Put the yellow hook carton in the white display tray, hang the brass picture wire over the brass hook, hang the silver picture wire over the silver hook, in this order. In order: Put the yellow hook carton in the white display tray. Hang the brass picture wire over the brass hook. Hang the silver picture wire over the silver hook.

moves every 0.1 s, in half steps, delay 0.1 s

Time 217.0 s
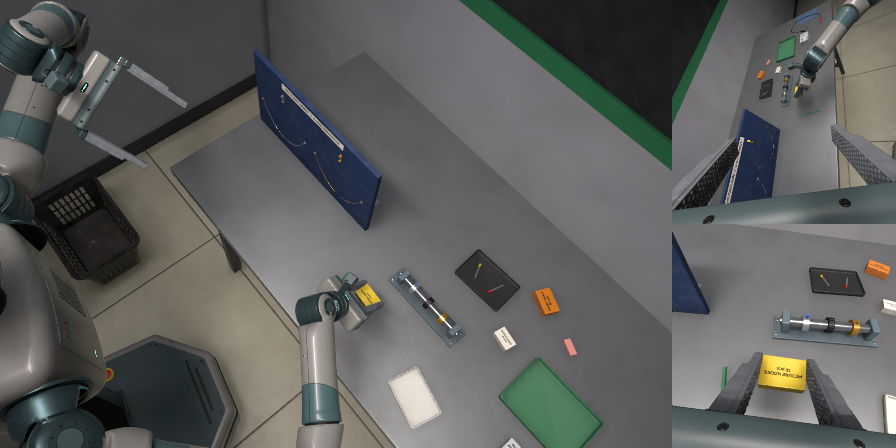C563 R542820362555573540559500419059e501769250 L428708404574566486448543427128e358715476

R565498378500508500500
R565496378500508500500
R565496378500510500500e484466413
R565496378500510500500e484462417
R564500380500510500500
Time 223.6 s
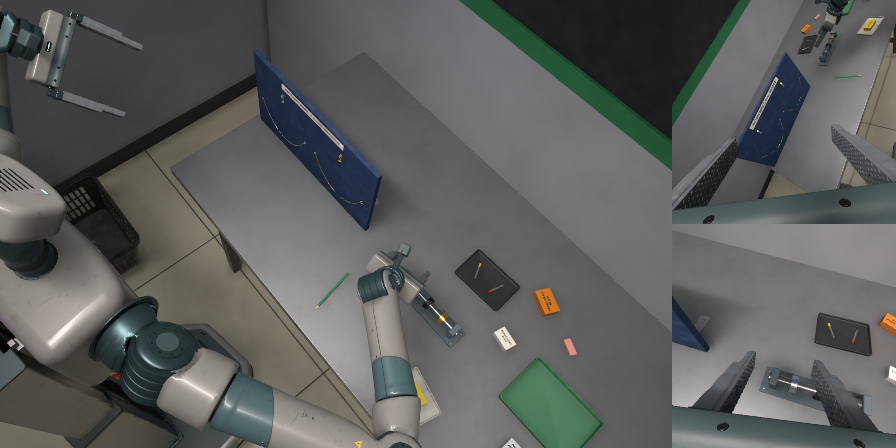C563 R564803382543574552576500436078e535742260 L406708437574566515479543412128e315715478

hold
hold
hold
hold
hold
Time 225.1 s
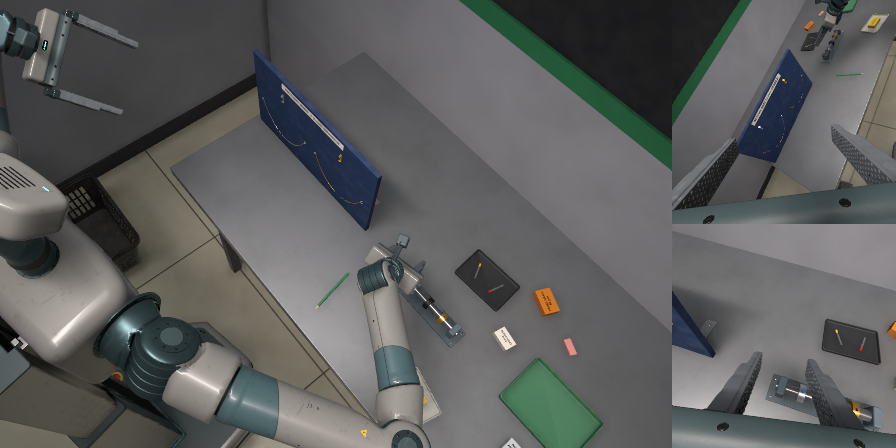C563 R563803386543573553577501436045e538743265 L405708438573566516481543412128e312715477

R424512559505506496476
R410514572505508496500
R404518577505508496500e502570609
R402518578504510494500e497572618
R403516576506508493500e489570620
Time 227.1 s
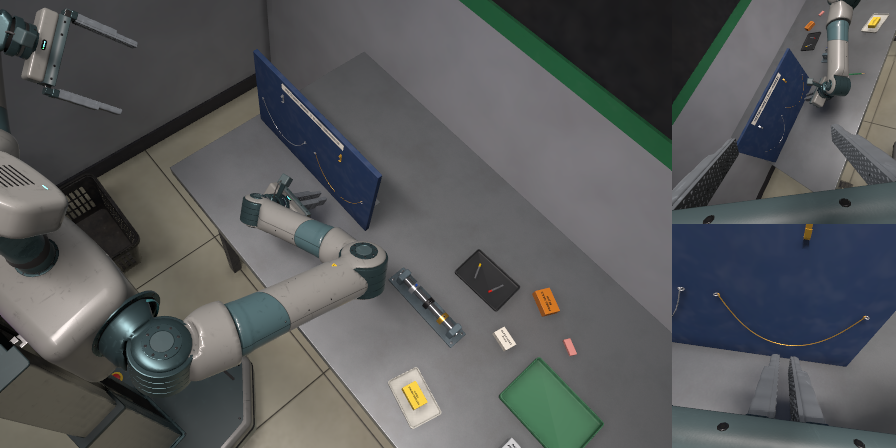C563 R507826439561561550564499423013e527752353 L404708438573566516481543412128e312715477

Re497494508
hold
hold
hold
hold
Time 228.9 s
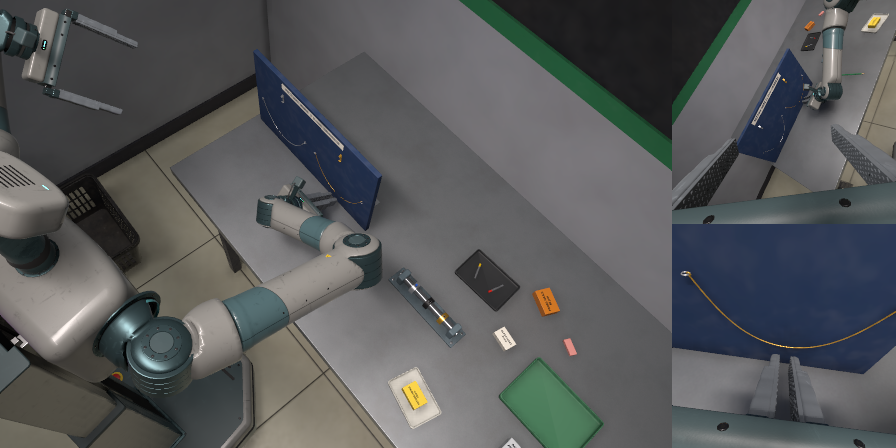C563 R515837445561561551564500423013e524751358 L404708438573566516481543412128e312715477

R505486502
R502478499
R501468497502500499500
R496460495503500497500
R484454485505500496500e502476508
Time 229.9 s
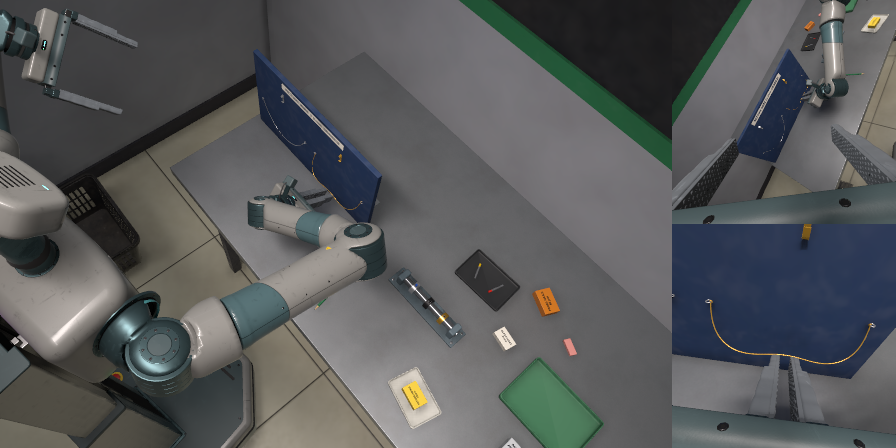C563 R510825441563555554565501424013e525742361 L404708438574566516481543412128e312715477

R475426474506500493500e497462512
R484422483504500494500e503460505
R495418494e505450502
R504422500e511446495
R512426508e510446493
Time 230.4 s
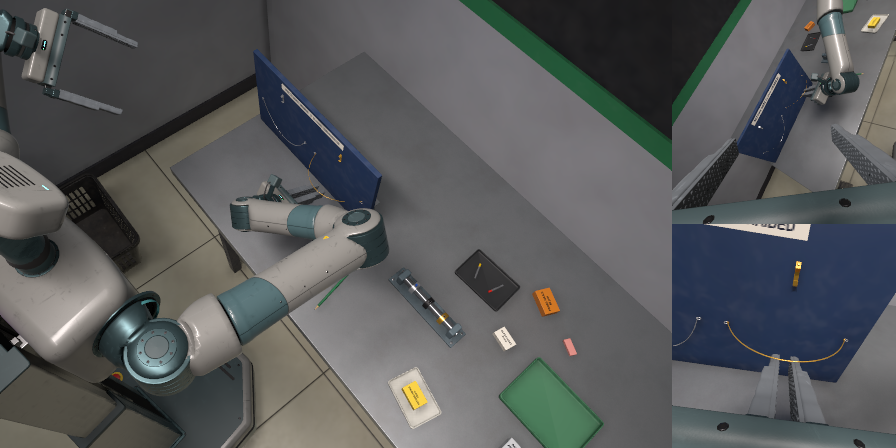C563 R505810436566550556565500424013e524733363 L404708438574566516481543412128e312715477

R518436511e512454488
R522448514e510462489
R525458515e508468490
R523470516502500499500e506476493
R524474518503500497500
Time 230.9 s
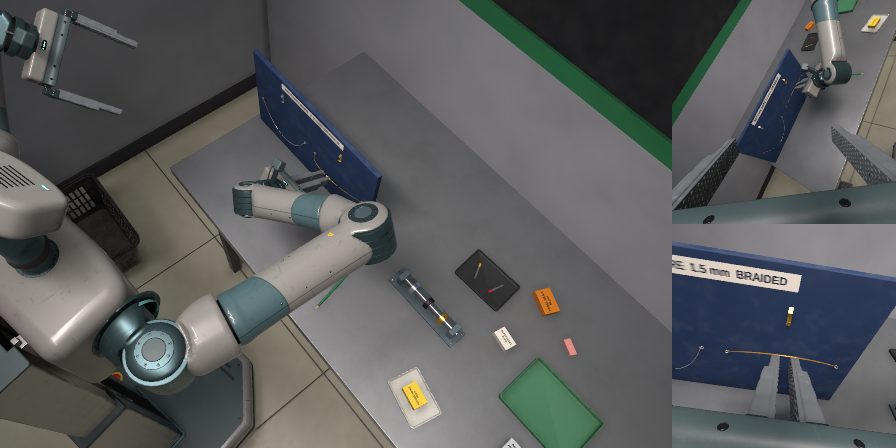C563 R508797439566550556564500423013e527724361 L404708438574566516481543412128e312715477

R523480516505500496500
R522484514505500496500
R515490509
hold
R502498499502500499500
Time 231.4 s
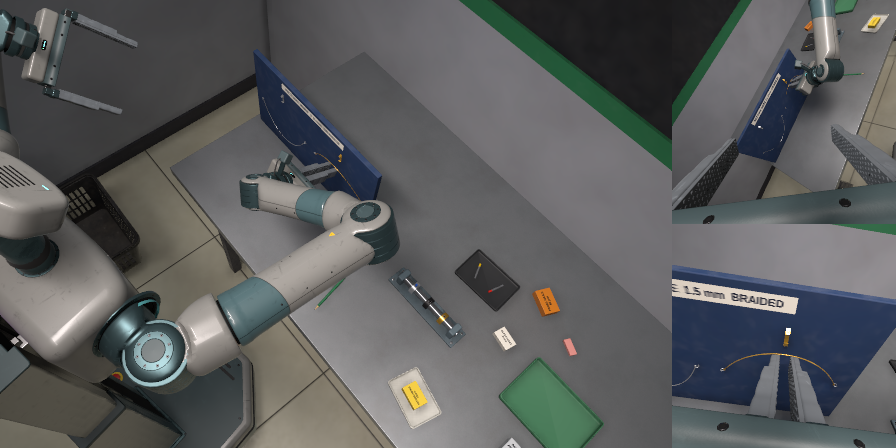C563 R513793443568547557564500423013e527721360 L404708438574566516481543412128e312715477

hold
hold
hold
R504492500
R506486504
R510482507498500501500
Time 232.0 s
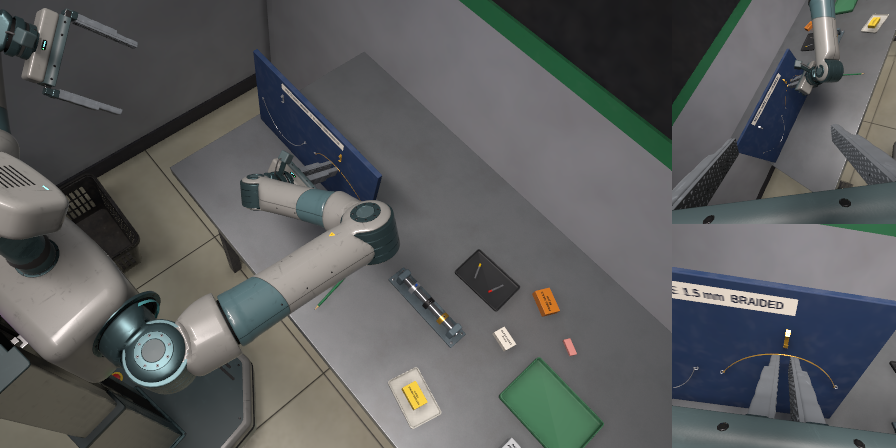C563 R513793444568547557564500423013e527721360 L404708438574566516481543412128e312715477

R510484508495500504500
R513488509492500510500
R512490508488500517500
R509492505483500521500e507466486
R505494502481500522500
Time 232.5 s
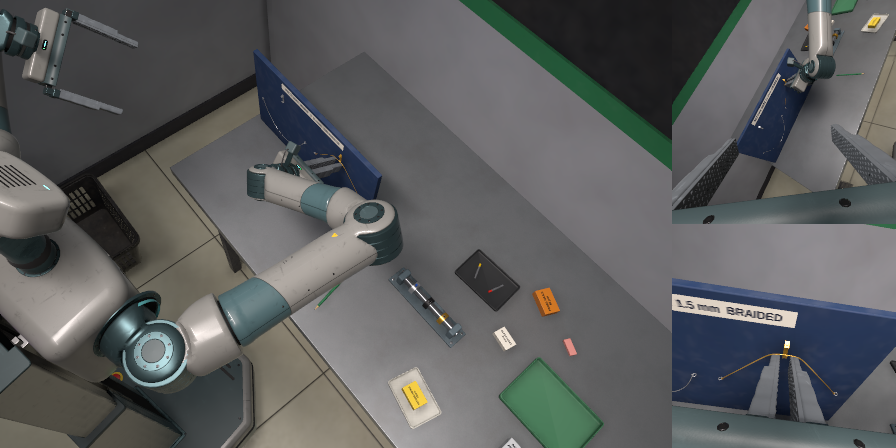C563 R516792446565553554564500423013e529718359 L405708438573566516481543412128e312715477

R502500499485500520500
R498506496489500514500
R497512495
R497518495
R494524492
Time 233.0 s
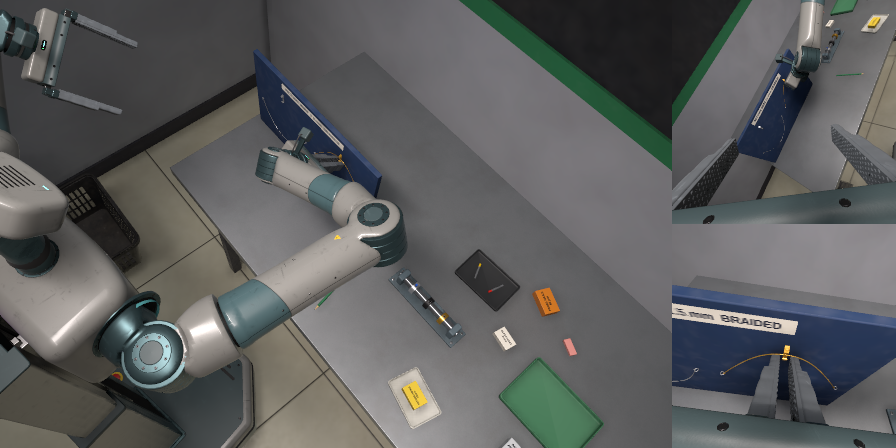C563 R517792446558566548564500423013e530713356 L404708438574566516481543412128e312715477

R491522491502500499500
R491516491
hold
hold
hold
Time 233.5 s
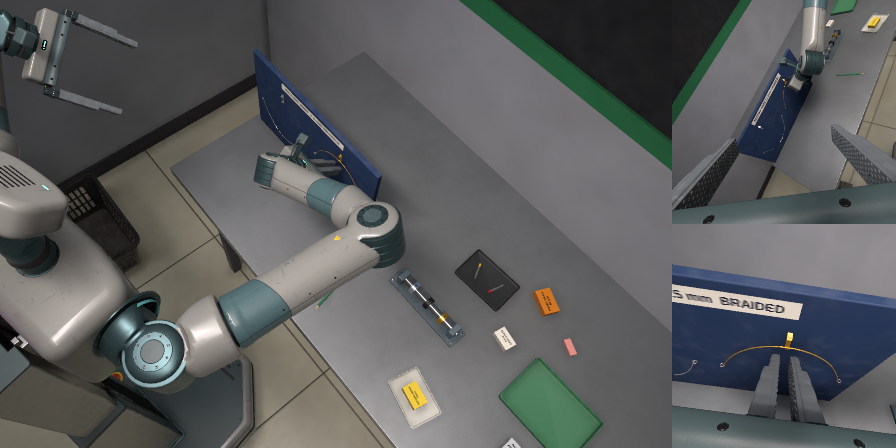C563 R515796446558566548564500423013e529717357 L404708438574566516481543412128e312715477

R482504490501500497500
R462510489505498496500e483514525
R431522494506498493500e469526547 Le505506502
R413532507506500493500e452538568 Le503506503
R408544534505500496500e438552581
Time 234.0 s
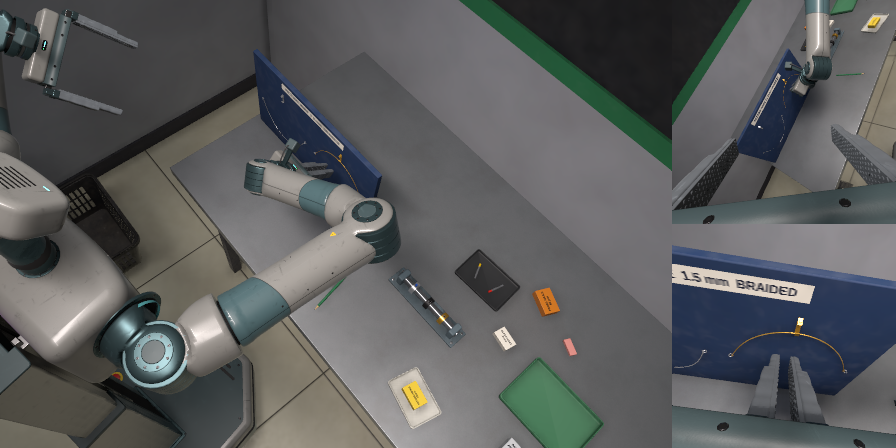C563 R508799445559563550565500424013e527718360 L404708438573566516481543412128e312716477

R413554560e426558587
R420560581e417560587
R424560588
R427562591
R427562591
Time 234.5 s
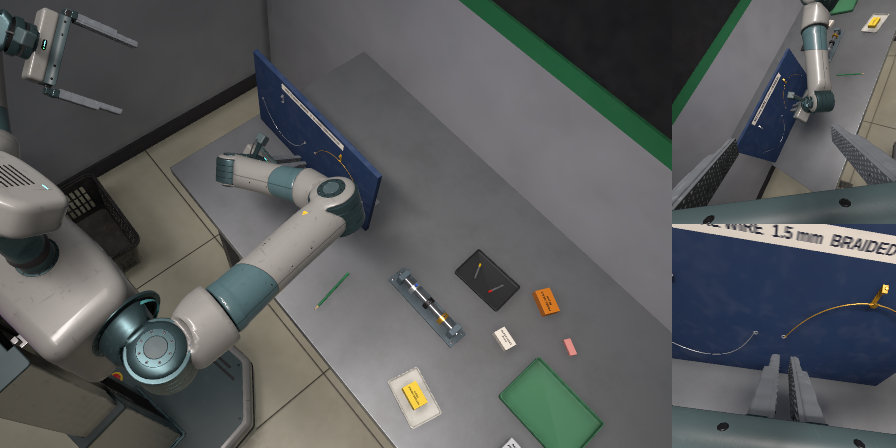C563 R490811459561562550564500423013e512730378 L404708438573566516481543412128e312715477

R428562593e401562563
R428560593e395560559
R431558589e393556554
R436554582e397556543
R450542565e412542534
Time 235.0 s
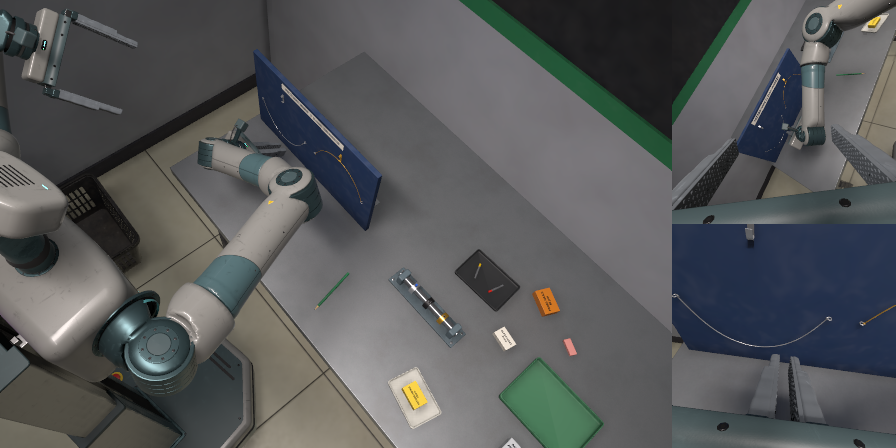C563 R475825479561562550564500423013e490743392 L404708438573566516481543412128e313715478

R464530545e433534522
R480514524
hold
hold
hold
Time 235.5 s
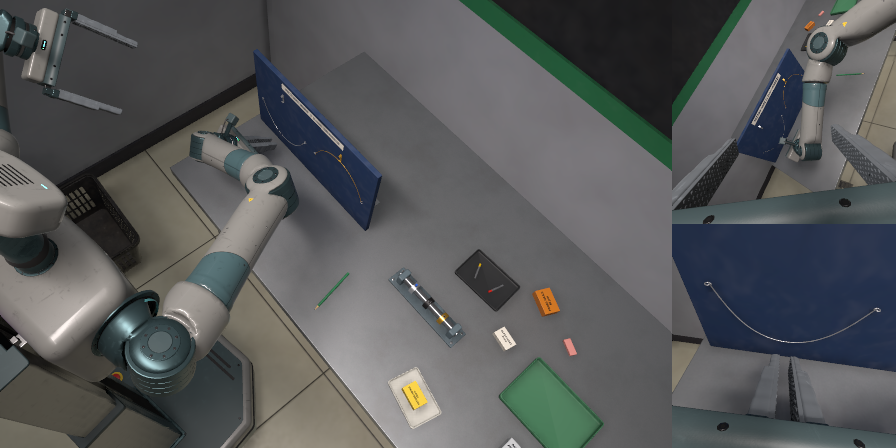C563 R469830488560562551564500423013e478749396 L404708438573566516481543412128e313715478

hold
R509508505
R519520513
R529532520
R531534523
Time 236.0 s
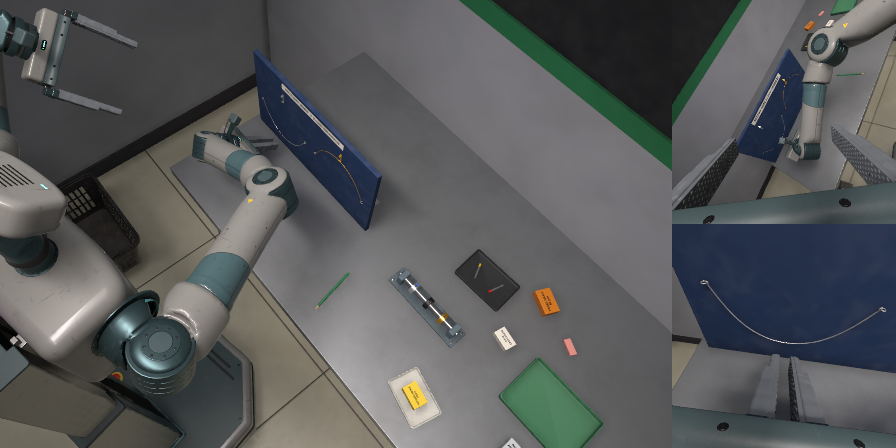C563 R471832489560562551564500423013e477750396 L404708438574566516481543412128e313715478

R530528522
R526518519
R519506513
R512496508
R505486502
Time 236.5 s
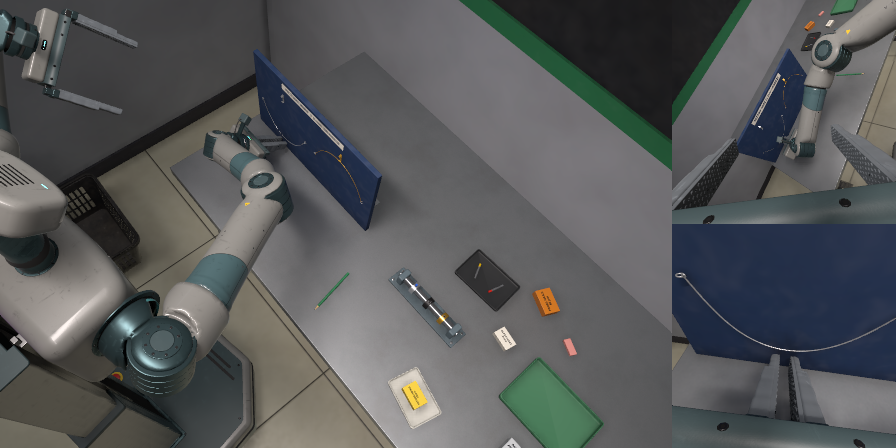C563 R476837494560562551564500423013e475755396 L404708438573566516481543412128e313715478

R504478498501500497500
R501468497
R497460493503500497500
R484454483505500496500
R471452471507500492500
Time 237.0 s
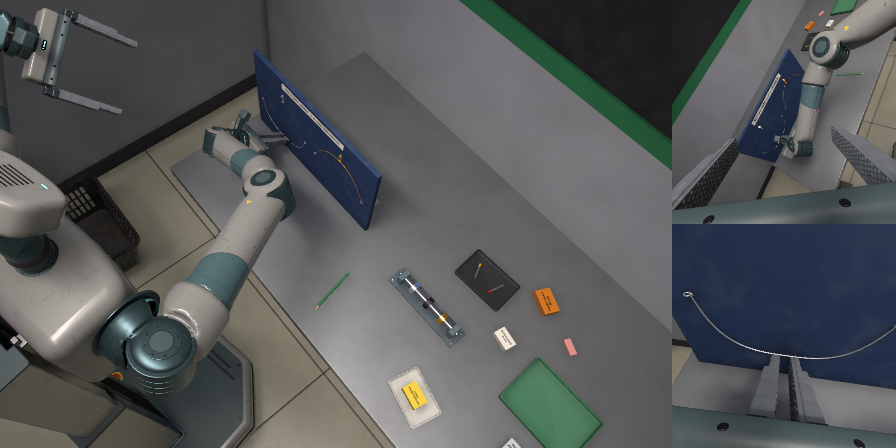C563 R476832494561560551564500424013e476752396 L404708438574566516481543412128e313715478

R458450462507500492500
R455448459508500490500
R458440462508500490500e496470511
R463436467507500490500e494464511
R473428475506502493500
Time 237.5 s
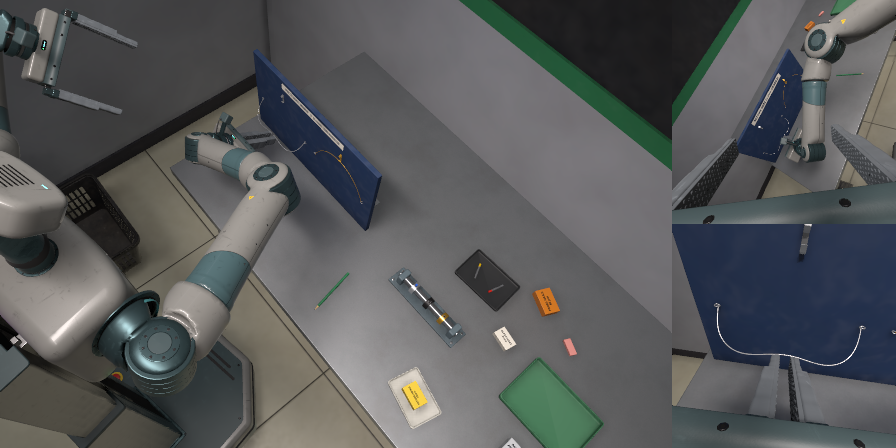C563 R468821487564553555565500424013e478746397 L404708438574566516481543412128e313715478

R484422483
R495418494503502497500
R504420500
R512426508
R518436511
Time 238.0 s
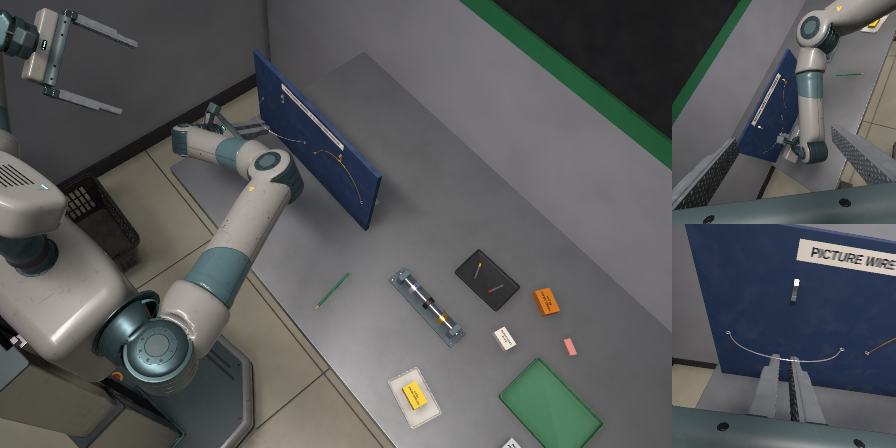C563 R465805485566550556565500424013e480737398 L404708438574566516481543412128e313715478

R522446514
R523456516
R525468515502500499500
R524474518503500497500
R524480518505500496500
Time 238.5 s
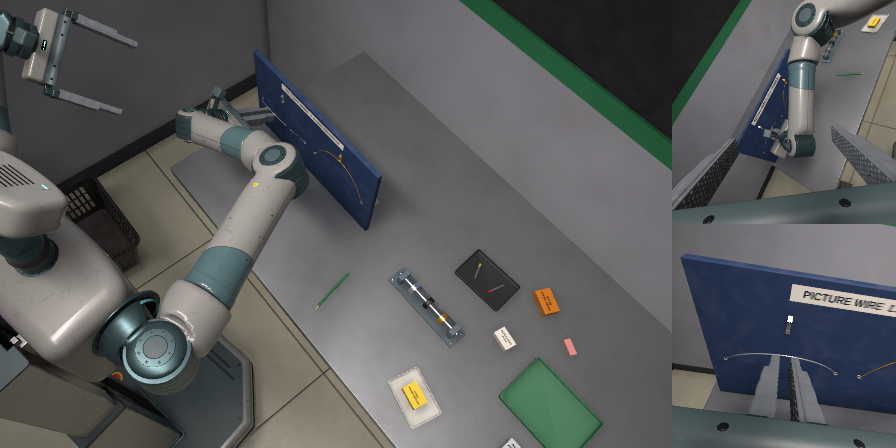C563 R470795489567550556564500423013e483730398 L404708438574566516481543412128e313715478

R520484515505500496500
R515490509
hold
hold
hold
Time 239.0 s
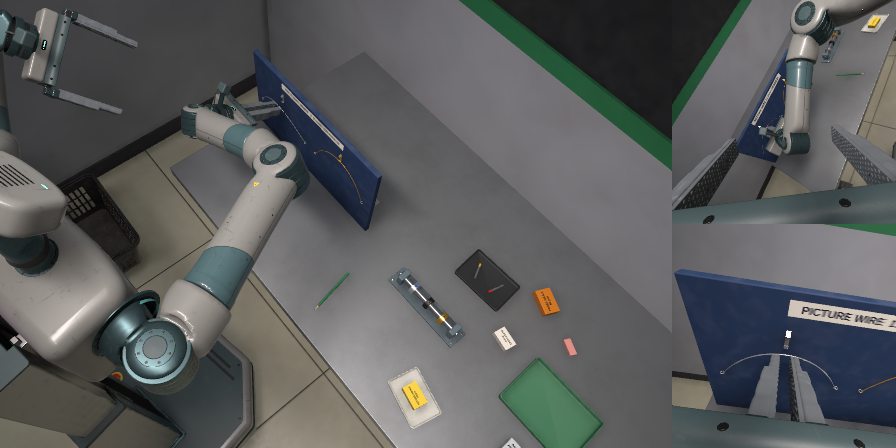C563 R473793492568547557564500423013e483729397 L404708438574566516481543412128e313715478

hold
R502492499
R505486502
R509482505498498501500
R512484508495498504500e505482497
R512488508492498510500
R511488506488500517500
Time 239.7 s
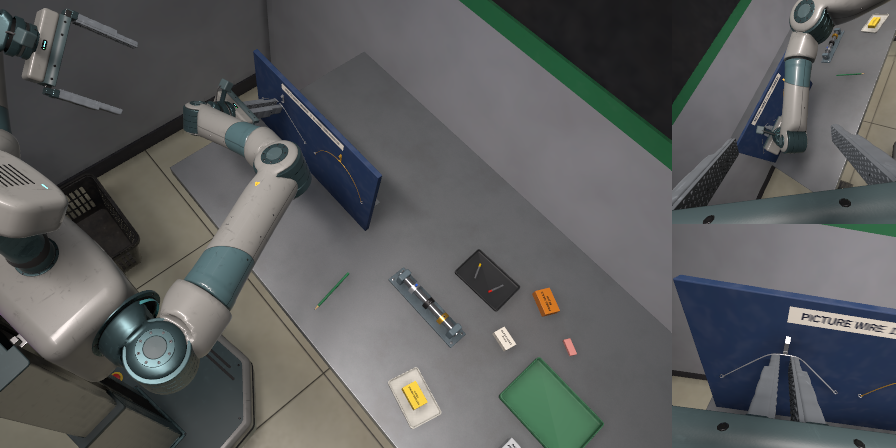C563 R475792493567548557565500424013e484727397 L404708438573566516481543412128e313715478

R508492503483500521500
R504494500481500522500
R501498497484500518500
R498504496491500513500
R497512495
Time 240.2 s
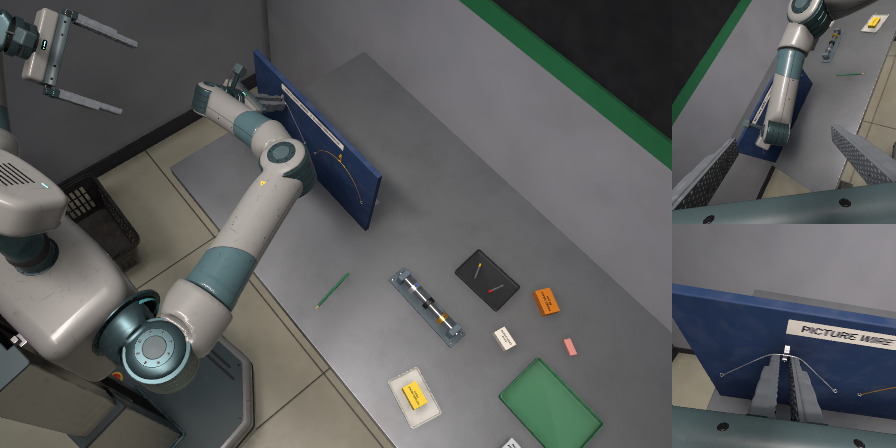C563 R476791494559564550565499424013e487724396 L404708438574566516481543412128e313715477

R497518493
R496524491502500499500
R493522490501500497500
R494516492
hold
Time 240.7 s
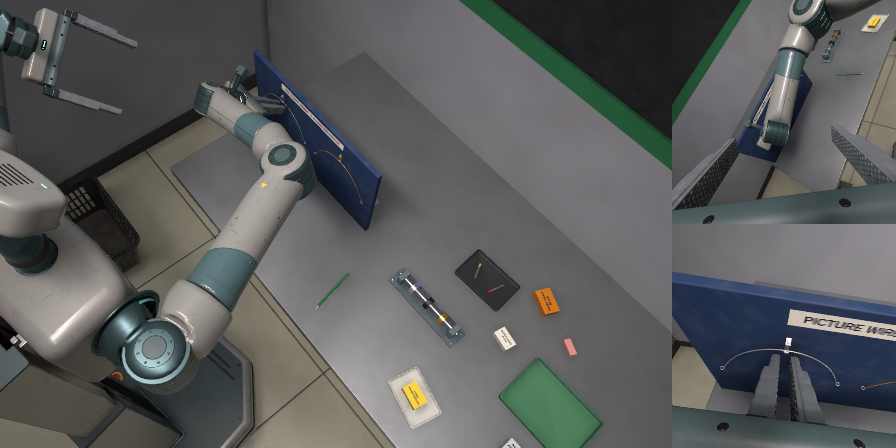C563 R476795494557566549565500424013e487726396 L404708438574566516481543412128e312715477

hold
hold
R487500486502500499540
R473504475502500499540
R454504457500500500540
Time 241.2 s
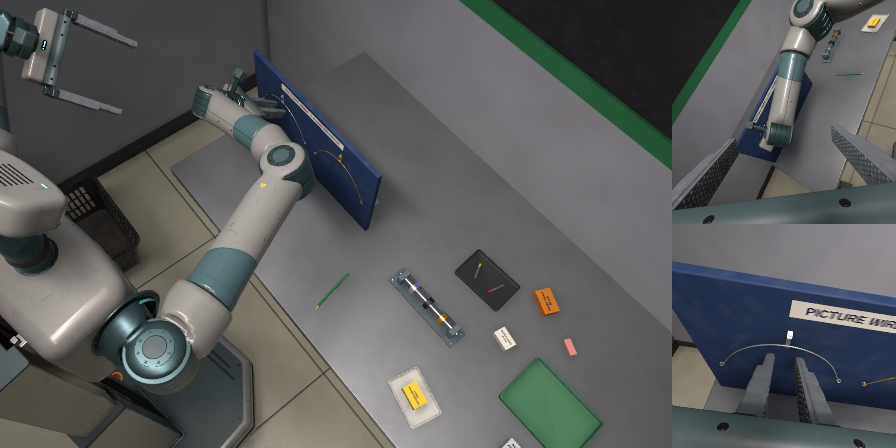C563 R474797493558565549565500424043e486727396 L404708438574566516481543412128e313715477

R439500444500500500526
R428494434e489494505
R422488430e483490510
R423482432 Le493506499
R429482436
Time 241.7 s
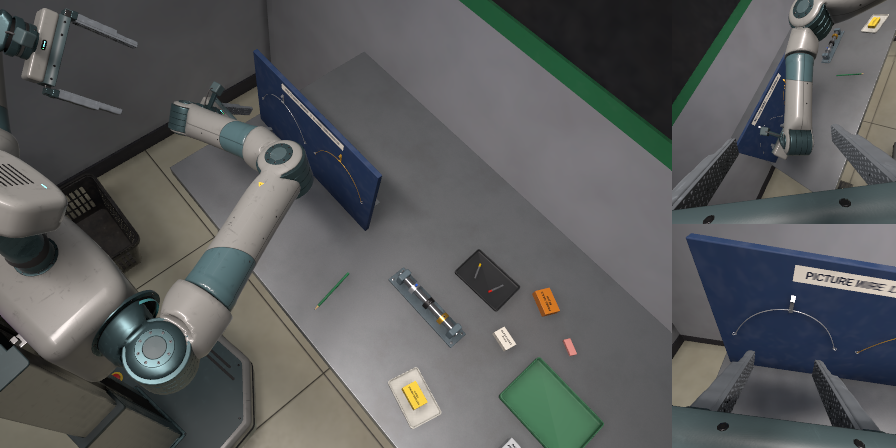C563 R460796481558565550565500424080e485726397 L404708438574566516481543412128e313715477

R444482451
R460490461
R478494477
hold
hold
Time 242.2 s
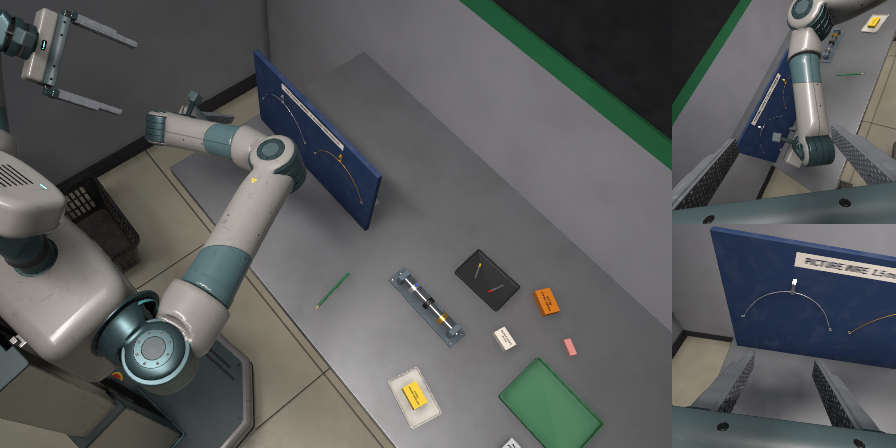C563 R450794472558565549565500424080e482725398 L404708438574566516481543412128e312715477

hold
hold
hold
hold
hold
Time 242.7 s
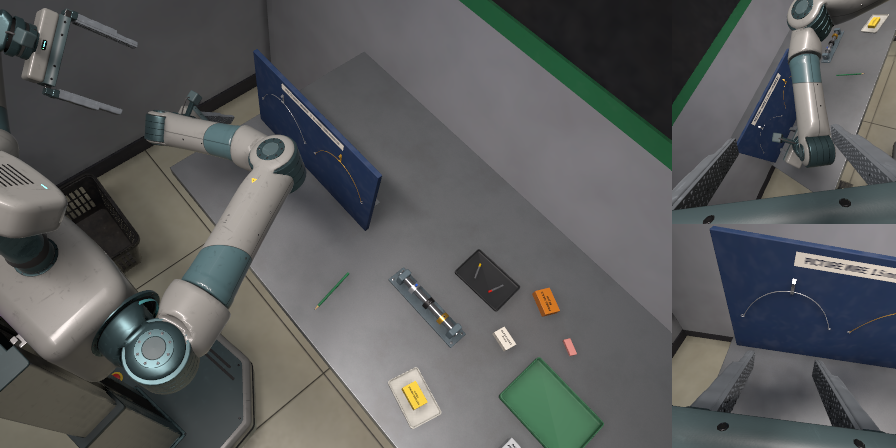C563 R450794472558565549565500424080e481725398 L404708438574566516481543412128e312715477

hold
hold
hold
hold
hold
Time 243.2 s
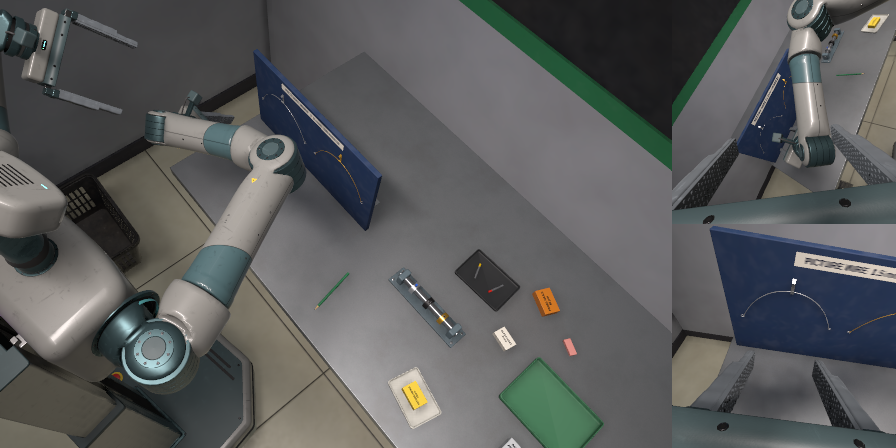C563 R450794472558565549565500424080e481725398 L404708438574566516481543412128e312715477

done
